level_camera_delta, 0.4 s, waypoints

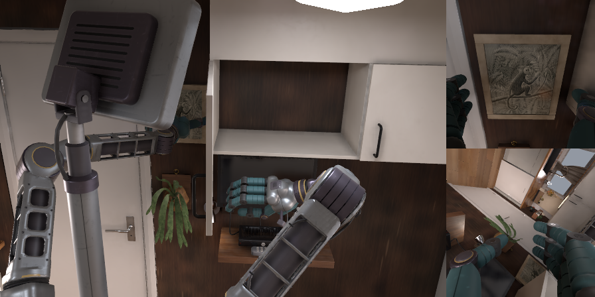R 68 715 1337, -87 39 31, -49 -77 -40, 64, tips 0 -48 232, 37 45 234, 0 45 234, -37 45 234. L -193 487 1731, 6 1 100, 100 0 -6, 202, tips 0 141 217, 37 -139 219, 0 -139 219, -37 -139 219. Camera 2128, 1 34 94, 100 -1 0

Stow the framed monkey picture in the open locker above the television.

R500499498500500500501t500500500i500500500m500500500r500500500 L503502532501501500500t500500500i500500500m500500500r500500500
